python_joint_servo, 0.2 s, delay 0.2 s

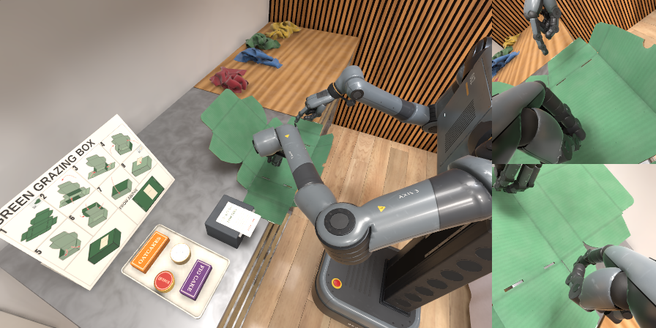R joints -5 22 -13 125 18 -74 0, 497 -219 883, 5 -5 -100, 93 37 3, 0, tips 35 77 94, 29 110 121, 6 40 64, -13 37 60. L joints 48 46 -62 96 85 -52 -37, 543 45 849, 0 0 -100, -10 100 0, 0, tips 14 -45 120, 24 -50 124, 6 -51 125, -13 -52 121. Torso joints 692. Base. Camera 356 658 1555, 30 -59 -75, -89 -45 -1
right.servo_j([-0.091, 0.383, -0.228, 2.180, 0.315, -1.294, -0.001])
right.gripper.move(0.000)
right.move_thumb(0.035, 0.077, 0.094)
right.move_index(0.029, 0.110, 0.121)
right.move_middle(0.006, 0.040, 0.064)
right.move_ring(-0.013, 0.037, 0.060)
left.servo_j([0.841, 0.802, -1.076, 1.684, 1.491, -0.908, -0.641])
left.gripper.move(0.000)
left.move_thumb(0.014, -0.045, 0.120)
left.move_index(0.024, -0.050, 0.124)
left.move_middle(0.006, -0.051, 0.125)
left.move_ring(-0.013, -0.052, 0.121)
torso.move(0.692)
base.move(0.000, 0.000, 0.000)

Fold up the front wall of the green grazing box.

right.servo_j([-0.226, 0.435, -0.176, 2.335, 0.610, -1.191, -0.255])
right.move_index(0.029, 0.110, 0.120)
right.move_middle(0.006, 0.041, 0.065)
left.servo_j([0.842, 0.800, -1.077, 1.681, 1.490, -0.907, -0.640])
left.move_thumb(0.017, -0.051, 0.118)
left.move_index(0.023, -0.045, 0.122)
left.move_middle(0.006, -0.048, 0.123)
left.move_ring(-0.014, -0.052, 0.121)
